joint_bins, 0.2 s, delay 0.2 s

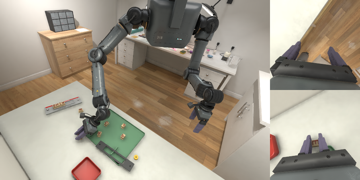R joints 30 46 -66 63 -5 -64 -57, 516 -559 832, 31 -72 -62, -92 -40 0, 25. L joints 15 -6 -11 93 11 -104 80, 520 125 977, 8 -12 -99, -98 19 -10, 94. Torso joints 646. Base. Camera 973 -303 1580, -77 10 -63, 5 99 10

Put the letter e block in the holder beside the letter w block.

127 131 131 133 125 125 128 60 128 128 128 128 128 128 128 255 128 128 128 128
